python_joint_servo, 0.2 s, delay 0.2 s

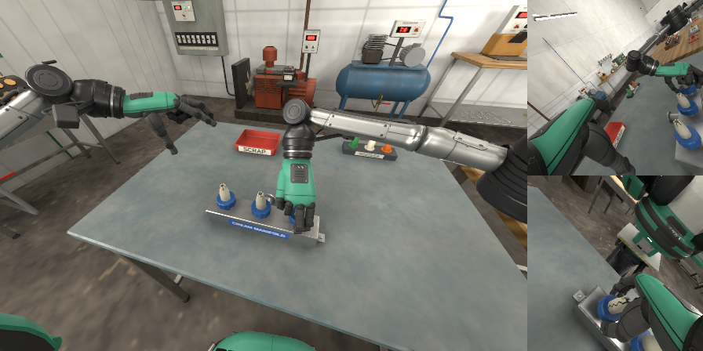R joints 97 21 -91 87 123 -105 -115, 390 -33 80, 0 1 -100, -100 -8 0, 47, tips 18 14 125, 25 77 126, 7 77 126, -10 43 56, -22 42 51. L joints 40 74 -16 110 118 -56 -37, 496 235 212, 23 -39 -89, -48 75 -45, 96, tips 15 12 123, 24 -105 124, 6 -106 125, -10 -40 66, -21 -39 60. Torso joints 234. Base. Head 7 35. Camera 146 12 430, 72 11 -68, 13 -99 -2
right.servo_j([1.687, 0.372, -1.592, 1.520, 2.142, -1.831, -2.003])
right.gripper.move(0.047)
right.move_thumb(0.018, 0.014, 0.125)
right.move_index(0.025, 0.077, 0.126)
right.move_middle(0.007, 0.077, 0.126)
right.move_ring(-0.010, 0.043, 0.056)
right.move_little(-0.022, 0.042, 0.051)
left.servo_j([0.692, 1.292, -0.280, 1.913, 2.064, -0.983, -0.650])
left.gripper.move(0.096)
left.move_thumb(0.015, 0.012, 0.123)
left.move_index(0.024, -0.105, 0.124)
left.move_middle(0.006, -0.106, 0.125)
left.move_ring(-0.010, -0.040, 0.066)
left.move_little(-0.021, -0.039, 0.060)
torso.move(0.234)
base.move(0.000, 0.000, 0.000)
head.move(0.131, 0.619)

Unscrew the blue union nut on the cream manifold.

right.servo_j([1.644, 0.634, -1.537, 1.731, 2.151, -1.428, -1.375])
right.gripper.move(0.059)
right.move_thumb(0.015, 0.010, 0.125)
right.move_index(0.024, 0.084, 0.126)
right.move_middle(0.006, 0.083, 0.126)
right.move_ring(-0.010, 0.041, 0.062)
right.move_little(-0.022, 0.040, 0.055)
left.servo_j([0.691, 1.294, -0.278, 1.913, 2.066, -0.984, -0.651])
left.move_index(0.023, -0.106, 0.124)
left.move_ring(-0.010, -0.040, 0.067)
left.move_little(-0.020, -0.039, 0.060)
